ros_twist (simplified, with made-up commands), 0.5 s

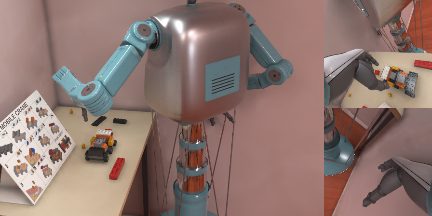R 93 -275 -11, -28 -30 -91, 87 33 -38, 96, tips 15 -12 123, 21 106 124, 4 106 125. L 201 374 188, -4 0 -100, -14 99 0, 42, tips 15 -8 125, 15 -86 126, 6 -44 74. Base. Camera -1195 1030 982, 72 -52 -45, -59 -81 -1

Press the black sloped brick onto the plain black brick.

right_twist: {linear: {x: 0.000, y: 0.000, z: 0.000}, angular: {x: 0.00, y: 0.00, z: 0.00}}
right_gripper: {position: 0.096}
right_thumb: {thumb_x: 0.000, thumb_y: 0.000, thumb_z: 0.000}
right_index: {index_x: 0.000, index_y: 0.000, index_z: 0.000}
right_middle: {middle_x: 0.000, middle_y: 0.000, middle_z: 0.000}
left_twist: {linear: {x: 0.052, y: -0.055, z: 0.080}, angular: {x: 0.00, y: 0.07, z: -1.10}}
left_gripper: {position: 0.052}
left_thumb: {thumb_x: 0.000, thumb_y: 0.000, thumb_z: 0.000}
left_index: {index_x: 0.000, index_y: 0.000, index_z: 0.000}
left_middle: {middle_x: 0.000, middle_y: 0.000, middle_z: 0.000}
cmd_vel: {linear: {x: 0.000, y: 0.000}, angular: {z: 0.000}}
